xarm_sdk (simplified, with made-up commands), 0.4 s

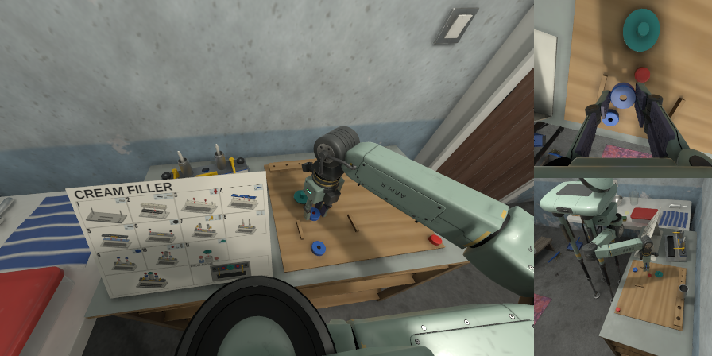R 524 -192 860, 0 0 -100, 31 -95 1, 39. Base. Head -7 47. Camera 235 -10 1341, 68 -9 -73, -13 -99 0
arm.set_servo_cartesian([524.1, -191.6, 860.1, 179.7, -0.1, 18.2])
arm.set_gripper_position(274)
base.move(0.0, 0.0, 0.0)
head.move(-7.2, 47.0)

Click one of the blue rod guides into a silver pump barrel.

arm.set_servo_cartesian([560.0, -149.2, 884.8, 180.1, -0.3, 32.5])
arm.set_gripper_position(1)
base.move(0.0, -0.1, 0.0)
head.move(-7.1, 47.0)
